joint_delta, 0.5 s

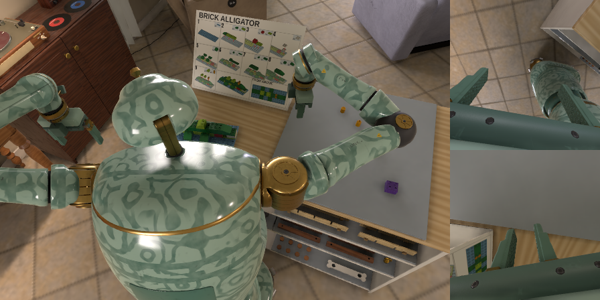R joints 111 68 -76 117 -129 126 94, 508 -323 103, 1 0 -100, -100 -2 -1, 28. L joints 55 127 -9 139 162 -101 65, 335 353 197, 0 0 -100, 0 -100 0, 110. Torso joints 103. Base. Camera -162 -183 857, 56 11 -82, 5 -99 -11

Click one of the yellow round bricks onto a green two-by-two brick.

R517618474384479498226500 L499500501500500500500500 B500500500
